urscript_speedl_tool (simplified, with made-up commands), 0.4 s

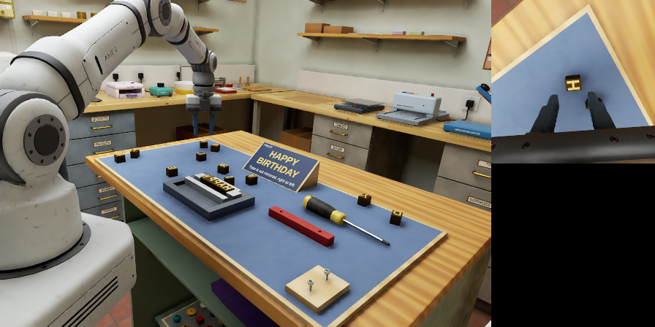R -127 291 1120, 1 100 -1, 98 -1 22, 40. Base. Camera 360, 2 33 94, 100 -5 0

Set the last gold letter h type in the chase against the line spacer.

speedl(in_tool([0.024, 0.002, 0.013, -0.01, 0.00, -0.05]), a=5)
rq_move(162)
set_base([0.000, 0.000, 0.000])
